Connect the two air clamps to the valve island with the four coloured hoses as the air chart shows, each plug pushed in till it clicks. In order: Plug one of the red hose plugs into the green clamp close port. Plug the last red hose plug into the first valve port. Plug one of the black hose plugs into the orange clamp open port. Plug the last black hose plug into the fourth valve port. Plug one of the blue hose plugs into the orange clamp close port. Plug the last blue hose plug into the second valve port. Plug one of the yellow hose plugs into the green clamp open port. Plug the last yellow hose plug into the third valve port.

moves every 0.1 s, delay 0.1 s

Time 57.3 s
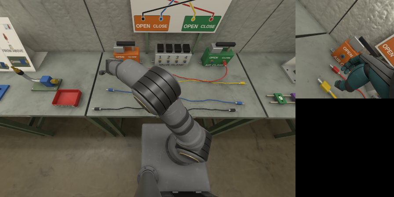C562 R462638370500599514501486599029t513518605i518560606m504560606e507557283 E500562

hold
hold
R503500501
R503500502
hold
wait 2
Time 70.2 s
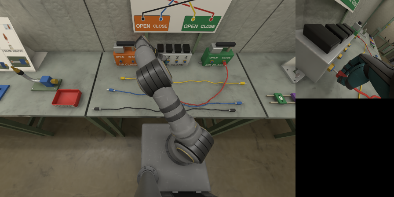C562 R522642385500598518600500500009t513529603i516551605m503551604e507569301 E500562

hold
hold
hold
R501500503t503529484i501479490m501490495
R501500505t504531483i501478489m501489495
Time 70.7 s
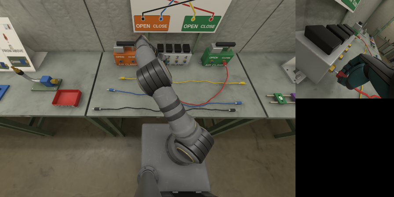C562 R522642386500598518600500500009t511529603i516551605m503551604e507569302 E500562

R501500506t504532483i501476489m501487495
R500500506
R500499505
R500499505
R500500506
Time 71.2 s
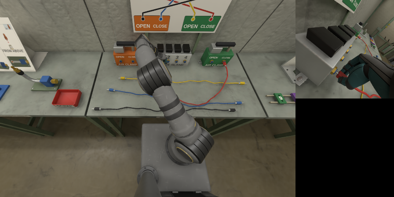C562 R522641388500598518600500500009t510529603i516550605m503551605e507571304 E500562

R500500506
R500500507
R500500508
R500500508t507532483
R500500509
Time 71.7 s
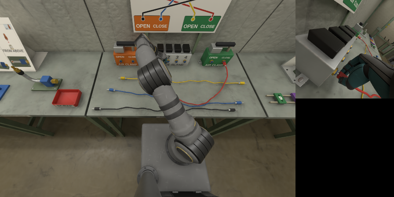C562 R522641389500598517600500499009t509530603i516550605m503551605e507572305 E500562

R500500509
R500500509
R500500509t508533482i501477488m500488494
R500501506
R500500503
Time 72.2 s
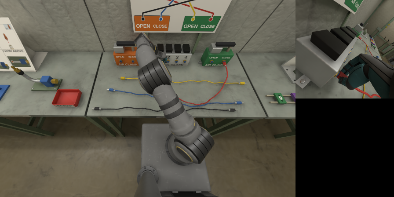C562 R522641390500598518600500500009t509530603i516550605m502551605e508573306 E500562

R500501500
R500501497
R500500495
hold
hold
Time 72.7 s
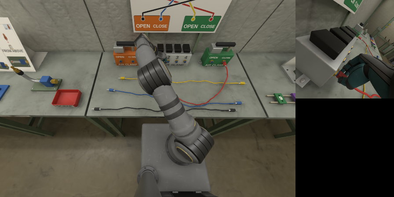C562 R522641389500598518600500500009t511529603i517550605m502551605e507571304 E500562

hold
R501500498t503526488i500482492m501491496
Rt501509497i500494498m501497499
Rt500499500i499500500m500501500
Rt499499500i497502500m500501500
Rt499499500i499502500m499502500
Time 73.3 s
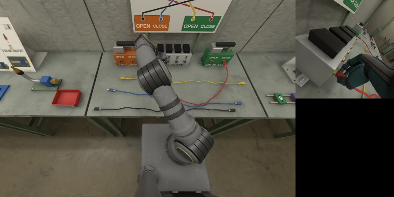C562 R522642388500598518600500500012t513527604i518552605m503552605e507571304 E500562

Rt499498500i499502500m500502500
Rt499494500i499505500m500506500
Rt500491500i500507500m501507500
Rt500493500i500505500m501505500
hold
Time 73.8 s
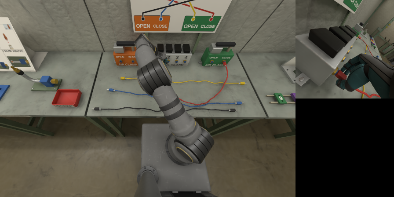C562 R522642388500598518600500500027t512520604i517559605m503559605e507571304 E500562

R501498499t501499500
R501488495
R500476488500499500500
R499468472500495500500
R495468457500489501500
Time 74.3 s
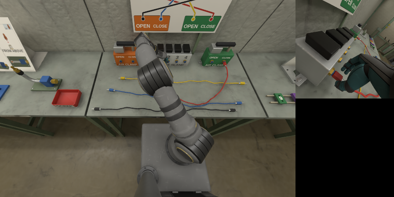C562 R521634383500598518600500503028t513518604i517559605m503560605e508566299 E500562

R484475449500483501500
R471484448500479500500
R458493453500477500500
R450498457500476500500
R447501461499476500500
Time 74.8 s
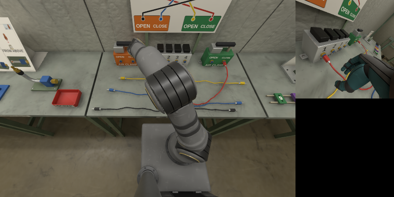C562 R509629364494598518595500530028t513518604i517559605m503560605e515551279 E500562

R446501462499476500500
R446501462499476500500
R446501462500476501500
R447501463500476501500
R447501464500475501500
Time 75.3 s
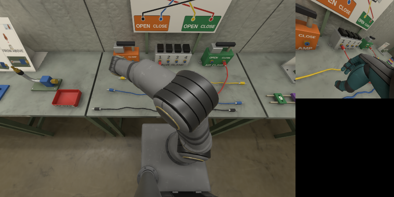C562 R486629348488598515579500561028t513518604i517559605m503560605e519548271 E500562

R448501464500475501500
R449501464500476501500
R449501465500476501500
R450501465500476501500
R449501466500476501500
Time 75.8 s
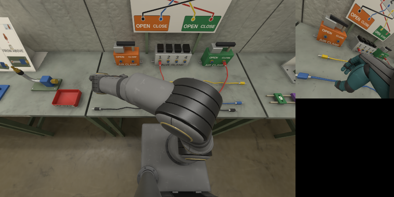C562 R464630333483598510553500585028t513518604i517559605m503560605e519547267 E500562

R450501465500476500500
R450501466500476501500
R451502466500475501500
R455506469500476501500
R460513472500477501500
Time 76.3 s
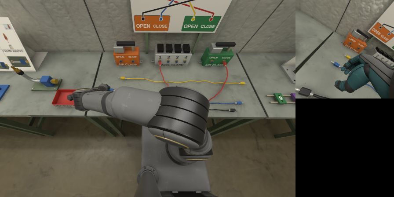C562 R442631318480598504520500598028t513518604i517559605m503560605e514549265 E500562

R470521479500481501500
R481526487500486501500
R492521494500492500500i501501500
hold
hold
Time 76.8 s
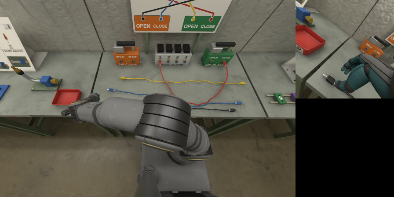C562 R434639312480598500501500600029t513518604i518560605m503560605e509552264 E500562

hold
R501499502500500501500
hold
R501499501
hold
R500505501
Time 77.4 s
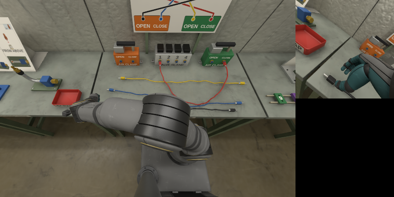C562 R434640312479598500501500600029t513518604i518560605m503560605e509552264 E500562

R497514502
R495522502500499500500
R494526502
R495524501
R496521501
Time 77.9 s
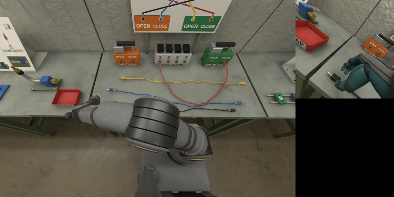C562 R432648313479598500500500600029t513518604i518560605m503560605e504556264 E500562

R497516501
hold
hold
hold
hold
Rt500504500i500494500m500495500
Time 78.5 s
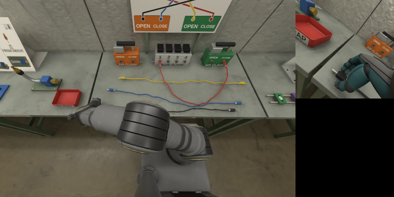C562 R431652313479598500500500600029t513519604i518560605m503560605e501558264 E500562

Rt500510500i500489500m500490500
Rt500504500i499497499m500499500
Rt501516496i499490496m500495498
Rt503527488i499482492m501491496
Rt504534483i499477490m501487495
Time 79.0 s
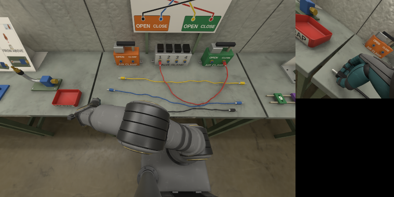C562 R431652313479598500500500600010t513529603i518551604m503553604e501558264 E500562

Rt504530484
hold
R501493503499502500500m500489495
R501480509498504501500
R502467517497508503500t504528485
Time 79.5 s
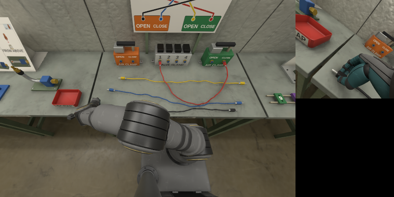C562 R431650313479598500502501600009t513530603i518551604m504552604e502557264 E500562

R504459526496512505500
R507461534495516506500t504526487i499480491m500490496
R512470542493519506500i499481491
R515480548493521507500t504525488m500491496
R517487551492522507500m500493497
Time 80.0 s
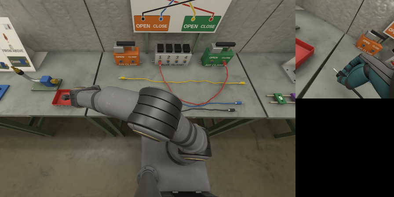C562 R434636327471596498524509597008t514530603i513551604m503550604e506554270 E500562

R517491552493522508500t502524488i504481492
R518492552492523508500t502524489m500494498
R518493551493523508500t501524489
R519494548492523508500t501523489
R518495545493522508500
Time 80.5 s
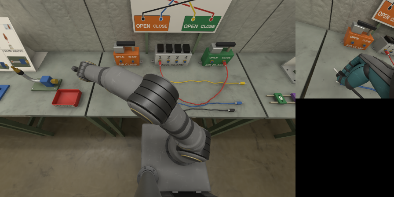C562 R440633349460592499552524582009t514529603i513551604m503550604e505557279 E500562

R518495541493522508500t501522490i503482492m501495497
R518496538493522508500
R519497535492522508500
R519498532492523508500
R519498528492523508500t500523489i504481491
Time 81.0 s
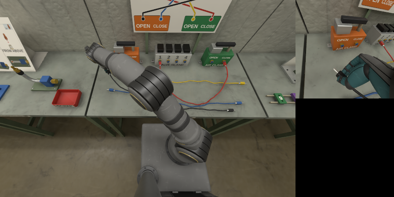C562 R447631365450586504571539558009t513529603i513551604m503550604e504562289 E500562

R518499524492523508500
R518500521493522508500t500524488i503480491m501494497
R518501519493522507500
R519501518492522507500t502526488m500492497
R518503517492521507500t505526488i496486494m500489496
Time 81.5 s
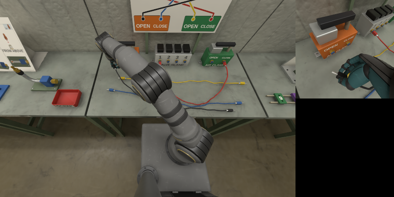C562 R454631374443582512581552528007t507530602i522545603m504554605e505566296 E500562

R515507516493520507500t508525489i495492497m500488495
R511514515494518506500t510523490i496494498
R507522515495516506500t510521491i498490496
R505525513496512505500t510519492i499489495m500488495
R503523510497508503500t508518492m500489495
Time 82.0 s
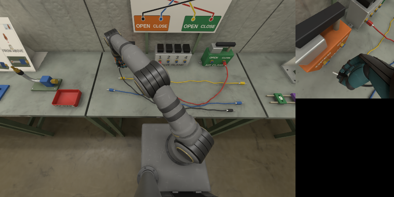C562 R458638380440578520579561502008t510530603i518549605m504553605e505571302 E500562

R502515506t507518493m500491496
R501508503499502501500t506517493i498488494
Rt505518493i498487494m500493497
hold
R501499500t505522491i498485494m500493497
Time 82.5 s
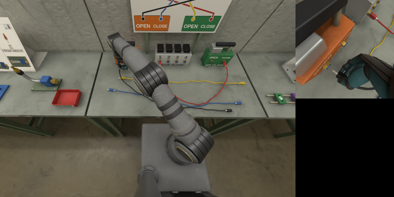C562 R458642382440577521578562498010t512529603i519550605m503552604e505574304 E500562

Rt506523490i498484493m500492497
Rt506525488i498482492m501490496
Rt506525489i498481492m501491497
R501499500500501500500
R502499503500502500500t506524489i495484493
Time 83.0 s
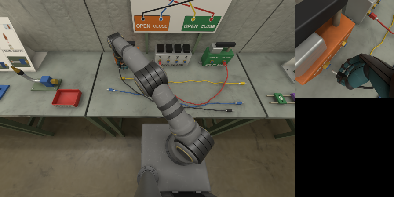C562 R458642382440577521578562498009t512529604i522549605m504552605e505574304 E500562

R502499506499504500500t506523490i494486494
R502499508t507521492i495487495
R501498507t506519493m500493497
R501498506t505518493i500486494m500495497
R501499504t503517493i500486494m500496498
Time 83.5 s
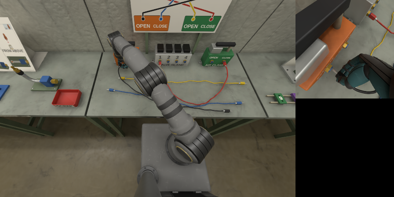C562 R459641385441577522579562494009t515528604i518551605m503550604e505577306 E500562

R501499504t502516495i499487495m500497499
R501500504t503516494
R501499505t503519493i498486494m500496498
R501500506
hold
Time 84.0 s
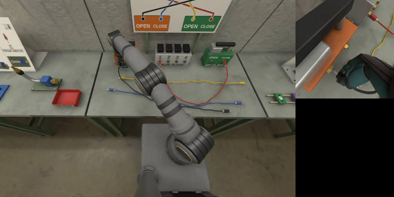C562 R458641386441577522579562494010t513528604i516551605m503550604e505579308 E500562

hold
Rt506520492i501485494m501495498
Rt506521492
hold
hold
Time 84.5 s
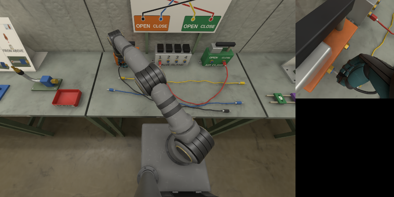C562 R458641386441578522579562494009t513528604i518550605m504550604e504579308 E500562

R501500498
R501500492
R501499487t505520492
R501499484
Rt504519492i498486494
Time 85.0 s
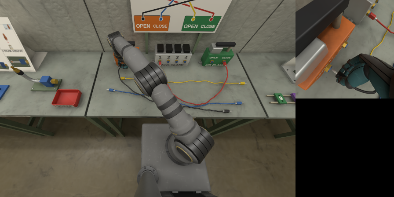C562 R459641382441577522578562494009t514528604i519550605m504550604e505574304 E500562

R501499497
R501500504
R501500506
R501499505
hold
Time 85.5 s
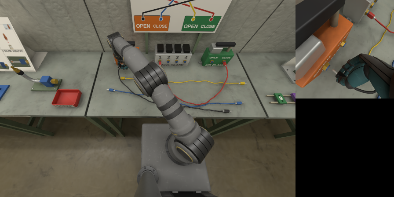C562 R459641383441577522578562494010t514528604i519550605m504550604e505575304 E500562

hold
hold
R501500502502497500500
R501500503504495500500
R501500505504495500500
R501499505
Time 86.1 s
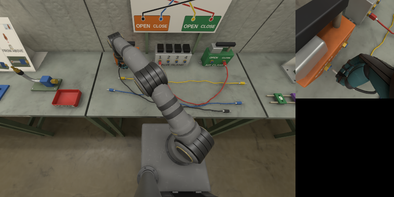C562 R458641384440577522579562500010t515528604i519550605m504550604e505574304 E500562

R502499505
R501499504
R501499504
R501499504
R501500504t502520492i498485493
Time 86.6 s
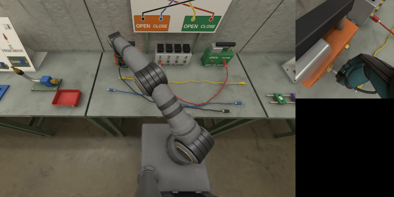C562 R458641385440577522579562501010t515528604i519550605m504550604e505576305 E500562

R501500504
R501500503
hold
Rt504522491i500484494
Rm500494498
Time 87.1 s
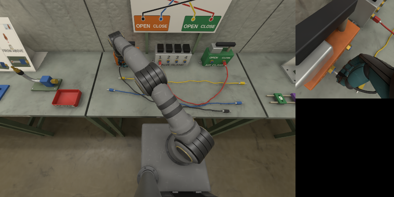C562 R458641386440577522579562501009t513528604i516550604m504550604e505577306 E500562

hold
Ri500484493
R501499502t505530485i500478489m500491496
R501499504t506533482i500476487m501490495
R501500506t506534481i500475487m501489495
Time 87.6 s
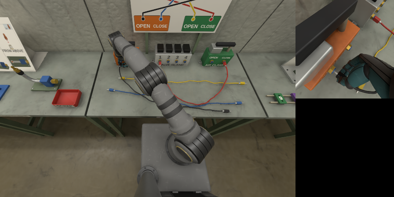C562 R459641387440577522579562501009t513529604i517550605m503550605e505577307 E500562

R501500506
R501500506t506534481
R501499505
R501499506
R501499506
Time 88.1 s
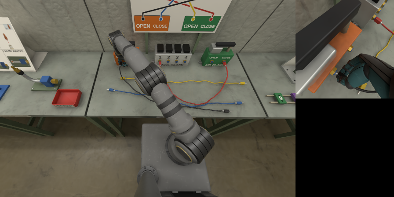C562 R459641388440577522579562501009t513529604i517550605m504550605e505579308 E500562

R501500507
R501500507
R500500508
R500500508
R501500507
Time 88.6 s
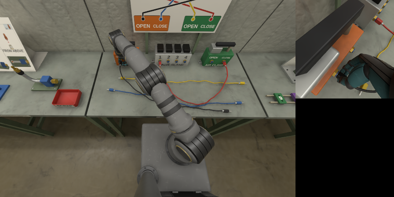C562 R458641390440577522579562501009t512529604i517550605m504550605e505581310 E500562

R501499507
hold
hold
R501500505
R501500503
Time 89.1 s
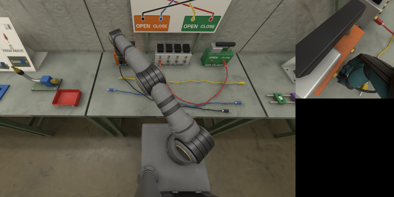C562 R458641390440577522579562500009t511529604i517550605m504551605e505582310 E500562

R501500500
R501500497
R501500497
hold
R501499498
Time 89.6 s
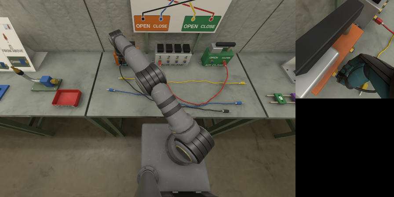C562 R459641389440576523579562501009t513529604i517550605m504550605e505580308 E500562

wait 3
Rt503519493i500487495m500494498
Rt499500500i500499500m500499500
Rt500499500i500501500m500501500
Rt500499500i499502500m500502500
R500500499t500499499m500502499
Rt500498500i500502500m500503500
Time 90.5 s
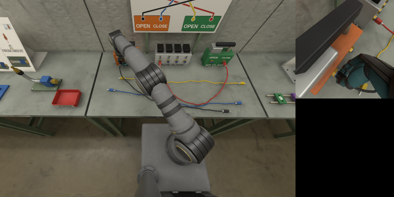C562 R459641389440577522579562501014t514526604i517553605m504553605e505579308 E500562

Rt499491500i500508500m500508500
Rt499492500m500506500
Rt499495500i500505500m500505500
hold
R505494497
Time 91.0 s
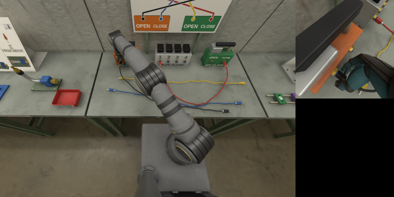C562 R458642389440577522579562501028t513519604i517560605m504559605e505579308 E500562

R511485492
R516476480500496501500
R517471464500491501500
R524473457499486502500
R538480459499482502500
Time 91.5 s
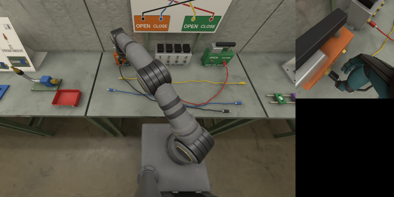C562 R463634381438576519578563505028t513519604i517560605m504560605e510565299 E500562

R554488470498480502500
R565494480498480502500
R569498487498480502500
R571499489499481502500
R571500490499481502500
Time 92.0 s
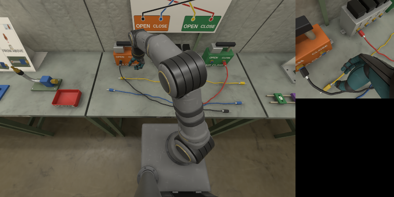C562 R486630370432574500571565525028t513519604i517560605m504560605e526551291 E500562

R571499489499481501500
R570500488499481500500
R569499485500481499500
R568500482501481497500
R567499479503480496500
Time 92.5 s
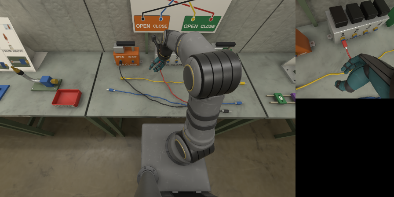C562 R515630364434573481561566543028t513519604i517560605m504560605e536548286 E500562

R566500477504480494500
R564499475504481493500
R563499472505482492500
R562499470506482491500
R561500467507482489500
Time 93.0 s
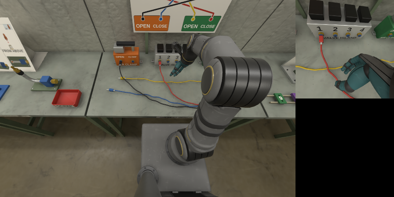C562 R542630353448580470552558563028t513519604i517560605m504560605e543545278 E500562

R560500465508481488500
R558500463509482487500
R556500462510482487500
R554500461510483486500
R553500461510483486500
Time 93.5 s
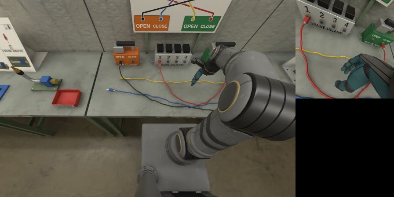C562 R570630337473592472540538583028t513519604i517560605m504560605e546543263 E500562

R553500460510483486500e506503460
R552500460511483486500
R552501460511483486500
R552501460511484486500
R549505463510484486500
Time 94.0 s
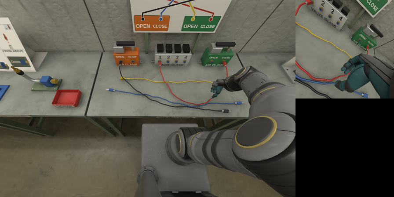C562 R591631322495598483526518595028t513519604i517560605m504560605e548545247 E500562

R544511467510484486500
R534518474509486487500
R523525482507488489500
R512524490505492492500
R505516497
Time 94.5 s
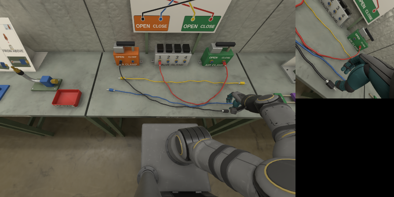C562 R607637311515599497507501600028t513519604i517560605m504560605e556551235 E500562

hold
R500502501
hold
hold
hold
hold
